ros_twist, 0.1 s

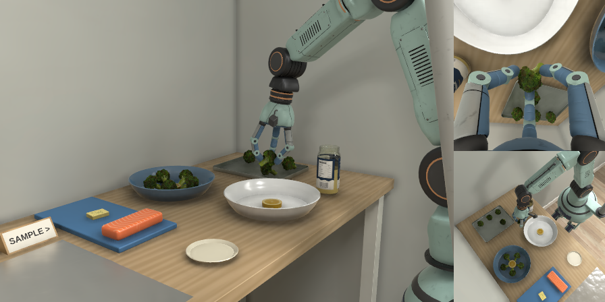R 444 -78 945, 15 6 -99, 98 -9 15, 36, tips 0 -26 146, 23 13 147, -22 13 147. Base. Camera -208 927 1238, 61 -76 -23, -78 -62 -1

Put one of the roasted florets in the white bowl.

twist: {linear: {x: -0.149, y: 0.079, z: -0.025}, angular: {x: 0.13, y: 0.10, z: 1.09}}
gripper: {position: 0.021}
thumb: {thumb_x: 0.000, thumb_y: 0.000, thumb_z: 0.000}
index: {index_x: 0.000, index_y: 0.000, index_z: 0.000}
middle: {middle_x: 0.000, middle_y: 0.000, middle_z: 0.000}
cmd_vel: {linear: {x: 0.000, y: 0.000}, angular: {z: 0.00}}
